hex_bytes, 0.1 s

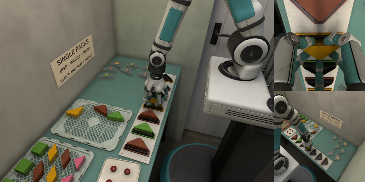R 88 622 699, 0 100 0, -28 0 96, 40, tips 0 -28 146, 27 -9 146, 17 23 147, -17 23 146, -27 -9 146. Base. Camera 662, 0 62 78, 100 0 0

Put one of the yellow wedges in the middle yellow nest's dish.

800800800800800800C3E8007F380D80B7F280F81A82681A80080080D7E67F381A800800800
